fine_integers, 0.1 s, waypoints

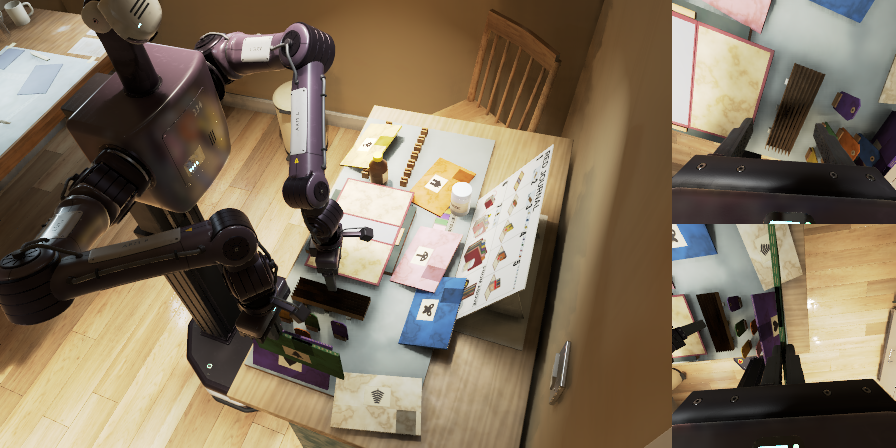R 449 -303 287, 0 1 -100, -2 -100 -1, 5. L 455 -56 138, 0 1 -100, 26 -97 -1, 80. Base. Camera 815 -635 1185, -31 53 -79, 92 38 -10
44863,-30287,28693,-31318,291,-4,484,45500,-5636,13836,-31091,-4100,-3,8000,0,0,0

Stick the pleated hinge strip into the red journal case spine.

44873,-30185,28673,-31316,284,-4,41,44818,-7742,11953,-31413,-554,-81,8000,0,1,-1
